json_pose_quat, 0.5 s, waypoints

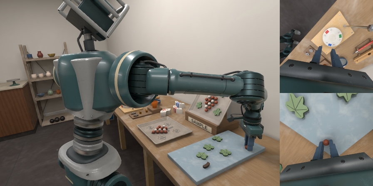R 494 -472 36, 1 0 -100, 87 50 1, 19. L 591 460 222, 1 -1 -100, 99 17 1, 30. Base. Camera -326 -569 528, 70 66 -27, 66 -75 -8
{"right": {"position": [0.494, -0.472, 0.036], "rotation": [0.003, 0.499, 0.866, 0.005], "gripper": 0.019}, "left": {"position": [0.591, 0.460, 0.222], "rotation": [0.005, 0.644, 0.765, 0.000], "gripper": 0.030}, "base": [0.000, 0.000, 0.000]}

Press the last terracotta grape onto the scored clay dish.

{"right": {"position": [0.494, -0.472, 0.055], "gripper": 0.016}}
